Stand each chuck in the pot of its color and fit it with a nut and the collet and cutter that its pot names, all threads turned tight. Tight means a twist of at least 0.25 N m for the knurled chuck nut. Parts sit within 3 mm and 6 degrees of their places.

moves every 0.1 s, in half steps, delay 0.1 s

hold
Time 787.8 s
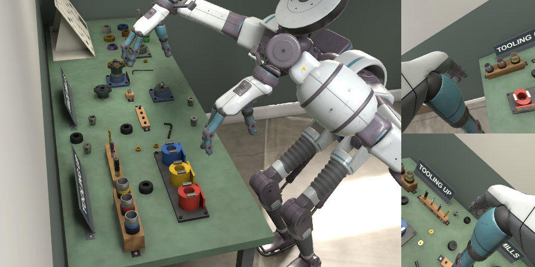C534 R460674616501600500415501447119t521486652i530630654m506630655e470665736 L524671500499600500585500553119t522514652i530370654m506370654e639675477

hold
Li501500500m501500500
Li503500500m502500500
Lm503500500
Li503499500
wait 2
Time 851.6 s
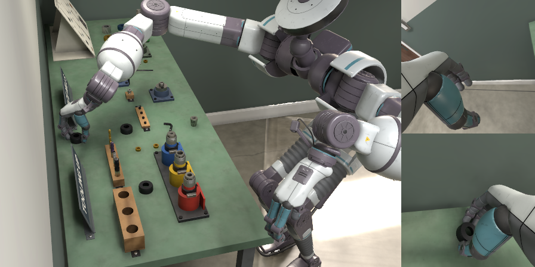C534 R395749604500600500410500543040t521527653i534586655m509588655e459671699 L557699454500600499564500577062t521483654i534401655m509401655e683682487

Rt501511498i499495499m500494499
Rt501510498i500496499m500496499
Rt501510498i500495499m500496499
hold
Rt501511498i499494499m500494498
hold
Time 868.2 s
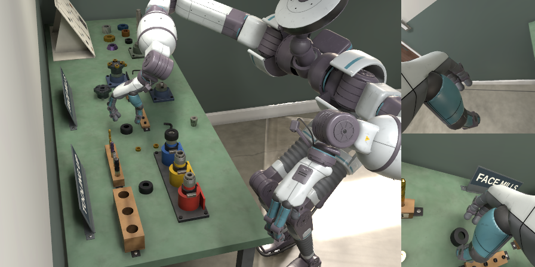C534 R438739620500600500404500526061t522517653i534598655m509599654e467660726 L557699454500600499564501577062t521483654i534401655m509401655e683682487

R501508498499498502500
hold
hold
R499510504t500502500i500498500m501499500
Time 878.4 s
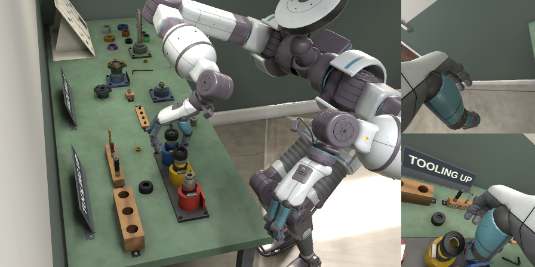C534 R483720554496600499401497516058t511520652i534599654m509599654e470645655 L557698454500600499564501577062t521483654i534401655m509401655e683682487

R495500447t509494501
R471500456t510500501
R457500478t508504501
R449500499t506506500
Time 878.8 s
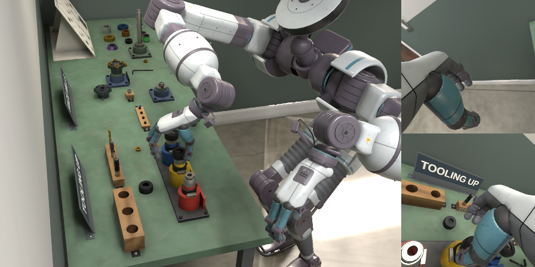C534 R480720543496600500401497516070t523509653i534599654m509599654e472646646 L558699454500600499564500577062t521483654i534401655m509401655e683682487

R455498520t502508500
R465498539t499508500
R487500548t497506500
R509502552t494505500e490488547
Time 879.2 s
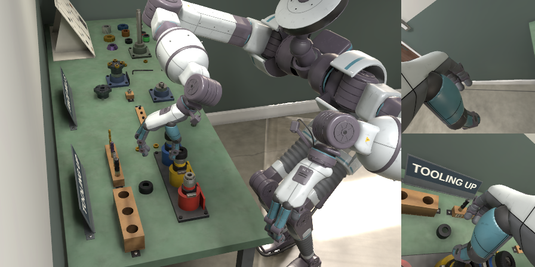C534 R473720549496600499401497517059t530520653i534599654m509599654e469647653 L557699454500600499564500577062t521483654i534401655m509401655e683682487

R531502543t491500500
R547504529t489494500
R556506505t491488501
R554504481t496485501
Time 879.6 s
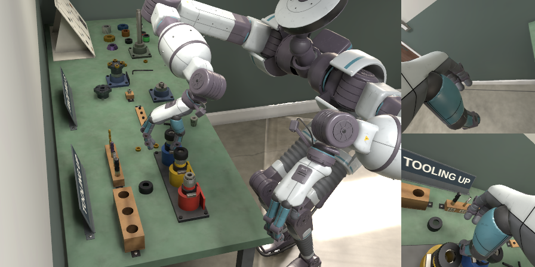C534 R480720556496600499401497517051t517528652i534599654m509599654e469645657 L557699455500600499564500577062t521483654i534401655m509401655e683682487

R549504464t501484501
R540502459t506487501
R526502469t508493501
R511502487t505501500
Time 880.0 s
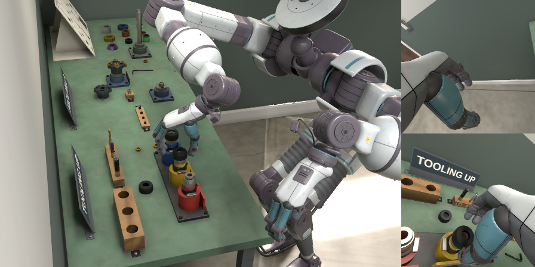C534 R488720549496600499401496516066t517512653i534599654m509599654e471645649 L558699454500600499564500577062t521483654i534401655m509401655e683682487

R503500499t503505500
Rt502506500
Rt501504500
R491500495
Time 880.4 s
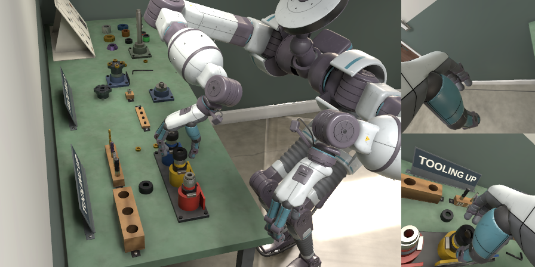C534 R488720549496600499401496516063t521516653i534599654m509599654e472645647 L557699454500600499564500577062t521483654i534401655m509401655e683682487

R476498485
R465498479
R461498478
R455500488t501506500
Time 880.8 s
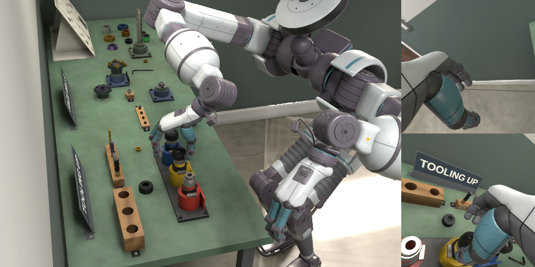C534 R483720545497600500401497516067t522511653i534599654m509599654e472646646 L558699454500600499564500577062t521483654i534401655m509401655e683682487

R448500503t500508500
R453500526t498510500
R465500545t495509499e486492552
R491500554t492506499
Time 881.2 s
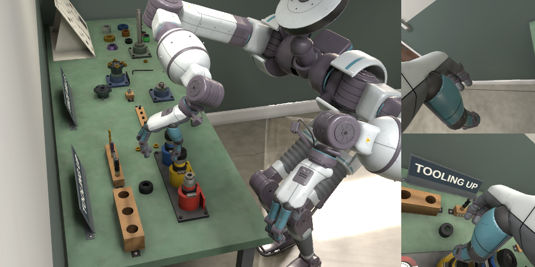C534 R474720546497600500401497517060t528518654i534599654m509599654e470647649 L557699454500600500564500577062t521483654i534401655m509401655e683682487

R517500555t491501499
R537502539t493497500
R551502518t494494500
R552502491t498492501
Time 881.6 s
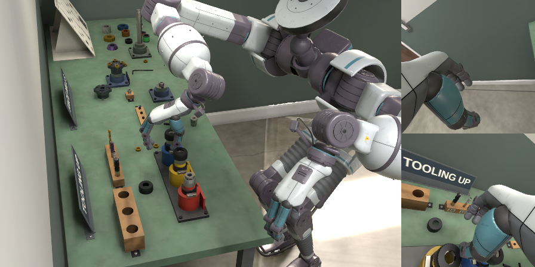C534 R479720556496600499401497516053t517526652i534599654m509599654e469645658 L557699454500600499564500577062t521483654i534401655m509401655e683682487

R547504470t500490501
R527502452t504490501
R504500446t507493501
R479500452t510499501
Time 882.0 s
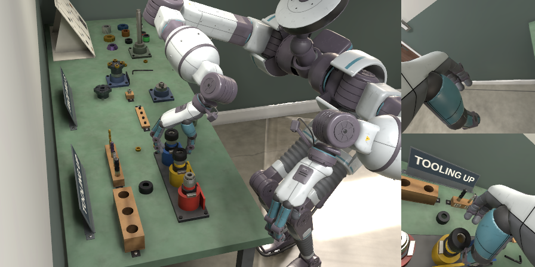C534 R485720548496600500401496516068t514511653i534599654m509599654e471645648 L558699454500600499564501577062t521483654i534401655m509401655e683682487

R459500466t510504501
R448500490t508508501
R448500515t505511500
R461500537t500512500
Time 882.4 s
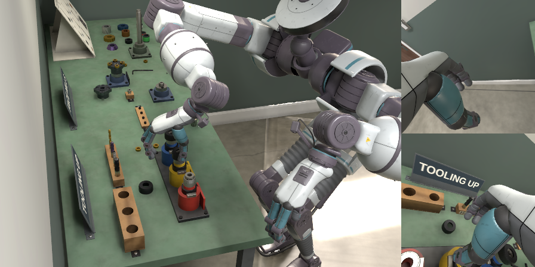C534 R477720544497600500401497516069t527509654i534599654m509599654e471646647 L558699454500600499564500577062t521483654i534401655m509401655e683682487

R482500551t496510499
R507500553t493506500e490490545
R530502547t492501500e496490530
R548502527t491496500e502490507
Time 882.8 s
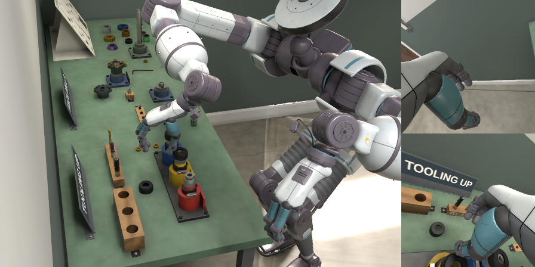C534 R475720555496600499402497517050t526528653i534599654m509599654e468645658 L557699454500600499564500577062t521483654i534401655m509401655e683682487

R558504504t492491500
R553504476t495488500
R541504455t500487501
R516500444t505489501
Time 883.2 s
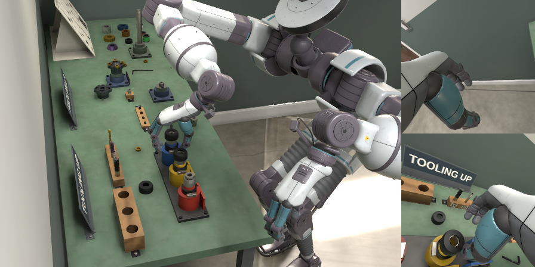C534 R485720552496600499401496516060t512518652i534599654m509599654e470645652 L557699454500600499564500577062t521483654i534401655m509401655e683681487

R488500443t508494501
R463500459t509499501
R447500481t507503501
R444498508t504506500
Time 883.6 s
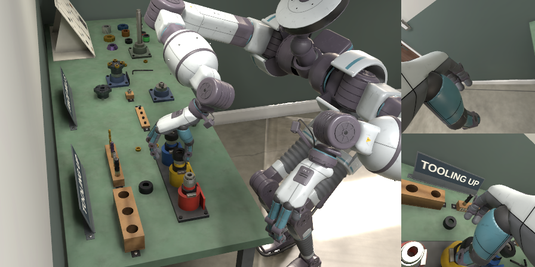C534 R481720544496600500401497516070t522508653i534599654m509599654e472646646 L558699454500600499564500577062t521483654i534401655m509401655e683681487

R451498531t501508500
R472500549t498508500
R498500559t494508500e488492553
R525502556t491504500e494486540
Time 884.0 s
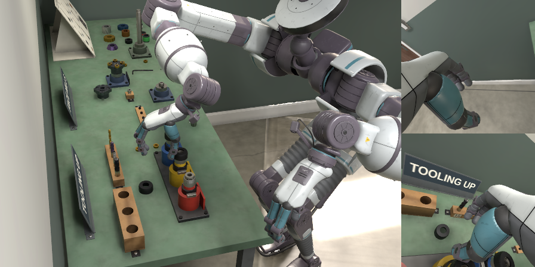C534 R473720551496600499402497517057t530521653i534599654m509599654e469646655 L557699454500600499564500577062t521483654i534401655m509401655e683682487

R547504540t489499500
R557504512t491494500
R558504485t494490500
R546504461t498487500
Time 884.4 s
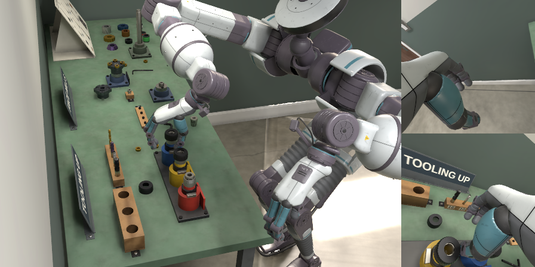C534 R482720556496600499401497516053t516525652i534599654m509599654e469645656 L557699454500600499564501577062t521483654i534401655m509401655e683682487

R526502445t502488500
R497500444t506492501
R471500451t508498501
R452500473t507502501
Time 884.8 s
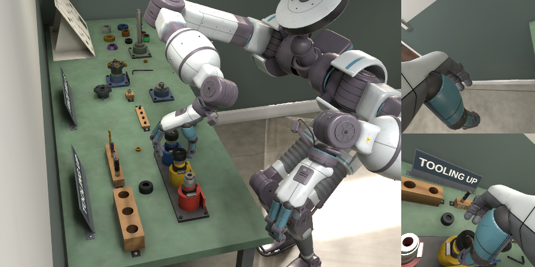C534 R483720545496600500401496516070t518509653i534599654m509599654e472646646 L558699454500600499564500577062t521483654i534401655m509401655e683682487

R444498497t505506501
R450498522t502508500
R462498546t499510500
R488500557t495508499
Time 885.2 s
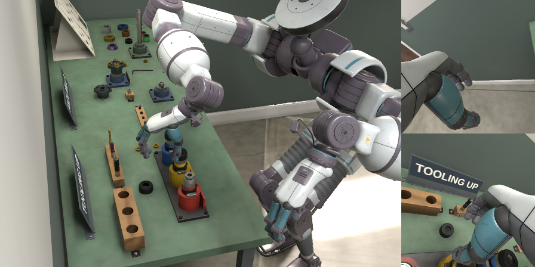C534 R474720546497600500401497517066t529512654i534599654m509599654e471647649 L557699454500600499564500577062t521483654i534401655m509401655e683682487

R515502560t492506500e490492547
R533504552t491501500e496486535
R540504542t492496500e498490525
R531502526t494494500
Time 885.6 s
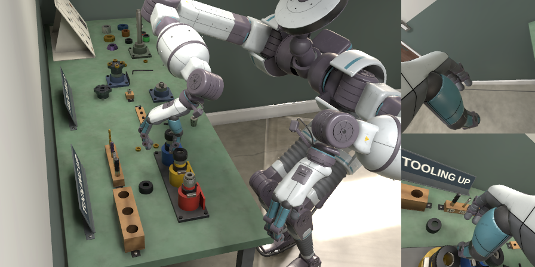C534 R477720558496600499401497516056t521522653i534599654m509599654e468645660 L557699454500600499564500577062t521483654i534401655m509401655e683682487

R516502510t499495500
Rt502497500
R500500500
hold
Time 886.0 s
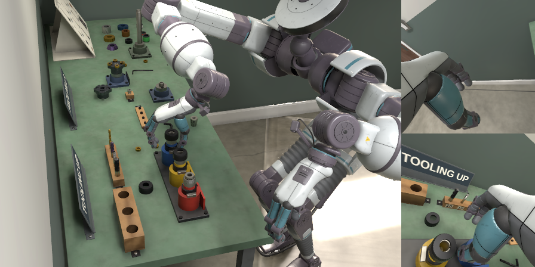C534 R479721559496600499401496516061t520517653i534599654m509599654e468645660 L557699454500600499564500577062t521483654i534401655m509401655e683682487

R500486500
R500468500
R488448485500516500500
R470436460501540498500
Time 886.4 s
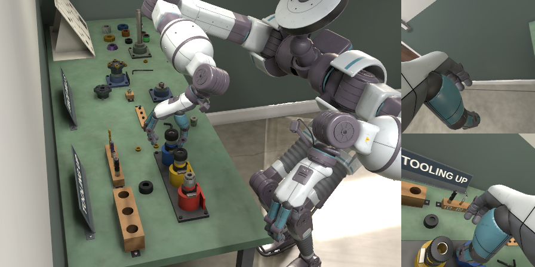C534 R478715559496600499402497520061t521517653i534599654m509599654e469642659 L557699454500600499564500577062t521483654i534401655m509401655e683682487

R449462433501558498500e541470408
R438508417501568498500e548488383
R444558425501572498500e536532381
R459598447499574497500e530550392
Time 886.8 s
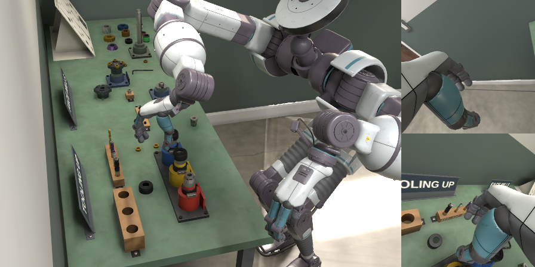C534 R469712545499600501418499557061t521517653i534599654m509599654e476639644 L558699454500600499564500577062t521483654i534401655m509401655e683682487

R474616472498570499500e522558414
R486608486497564501500e510570436
R496588494499548502500e503562461
R498560499500528500500
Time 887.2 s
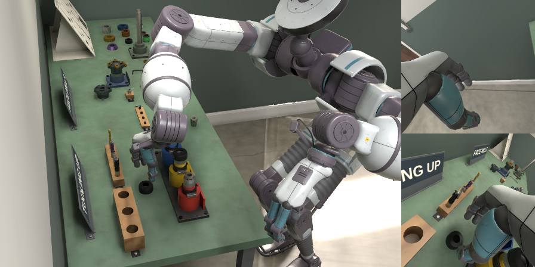C534 R464734540500600500455500589061t521517653i534599654m509599654e480652625 L557699454500600499564500577062t521483654i534401655m509401655e683682487

R500530500
R499512502
hold
hold
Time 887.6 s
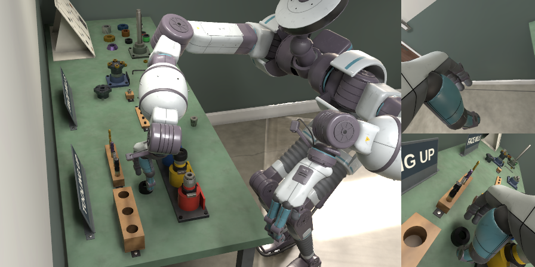C534 R464740540500600500462500592061t521517653i534599654m509599654e480658622 L557699454500600499564500577062t521483654i534401655m509401655e683682487

R500502500t500501500
R500508500t500504500i500496500m500497500
R497518501t500505500i500495500m500495500
R497528501t500505500
R499532502t500504500i500495500m500495500
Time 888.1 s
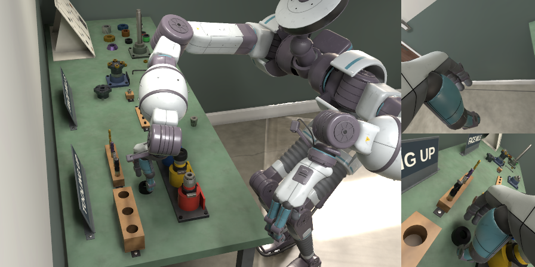C534 R464742540500600500461500592056t521520653i534596654m509597654e480659622 L557699454500600499564500577062t521483654i534401655m509401655e683682487

R500528500t500504500i500496500m500496500
R500518500i500496500m500496500
R500508500t500503500i500496500m500496500
R502502501t500504500i500496500m500496500
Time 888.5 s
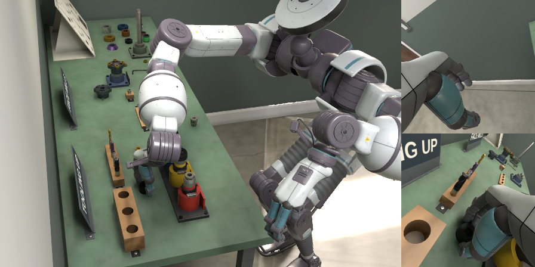C534 R464748540500600500461500592045t521525653i534590654m509591654e479662622 L557699454500600499564500577062t521483654i534401655m509401655e683682487

Ri500496500m500496500
R500500500t500499500i500496500m500496500
Rt500502500i500499500m500499500
Rt501509498i500498499m500497499
Rt502517497i499496499m500495498
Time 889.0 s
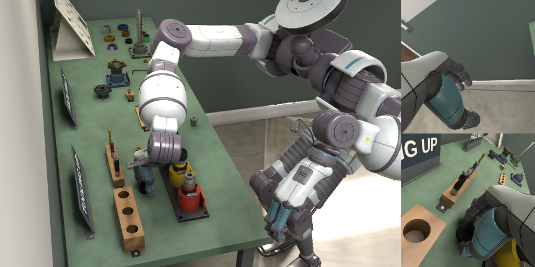C534 R464748540500600500461500592041t521525653i534586654m509587654e479662622 L557699454500600499564500577062t521483654i534401655m509401655e683682487

Rt501517497i499494499m500494498
Rt501516497i499492499m500492498
hold
R500498500
